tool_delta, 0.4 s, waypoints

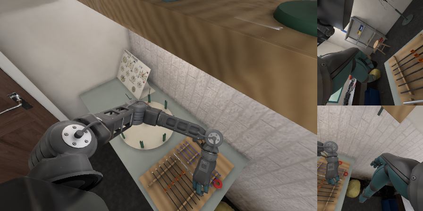R 204 340 -42, 0 100 0, 92 0 40, 96, tips 15 -12 123, 21 106 124, 4 106 125, -13 107 122. L 185 645 72, 21 87 -45, 63 23 74, 21, tips 15 -29 124, 23 -65 125, 6 -65 125, -10 -40 66. Base. Camera 1640, 0 78 63, 100 0 0

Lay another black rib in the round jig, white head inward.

R500500500 L550535479481549524499t500501500i500499500m500500500r500501499
